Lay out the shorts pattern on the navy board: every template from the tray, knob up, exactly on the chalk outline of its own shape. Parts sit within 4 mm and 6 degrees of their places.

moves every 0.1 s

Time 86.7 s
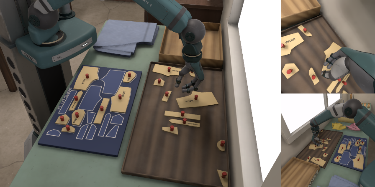C542 R539668446449586502585551489016t515531624i524562625m506562625e466574476

R533500486500526489500
R524501490500519492500
R514502494500511495500
R507502497500505497500
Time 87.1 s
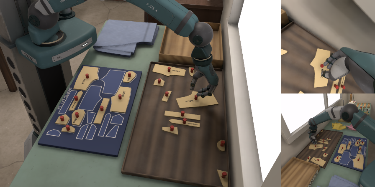C542 R551669442462591516584542464016t515531624i524562625m506562625e469579474

R503501498500502499500
hold
hold
hold
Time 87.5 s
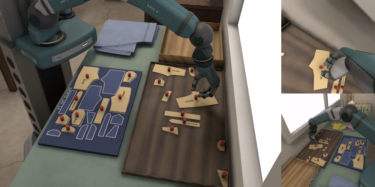C542 R552669441463591517583541463016t515531624i524562625m506562625e469580474

R501505504500499499500
R502511506
R501514505500499500500
R500515502
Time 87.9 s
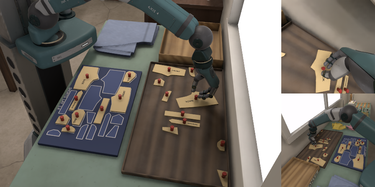C542 R552673443463591516584541463016t515531624i524562625m506562625e470581475

R500513500
R500509500
hold
hold
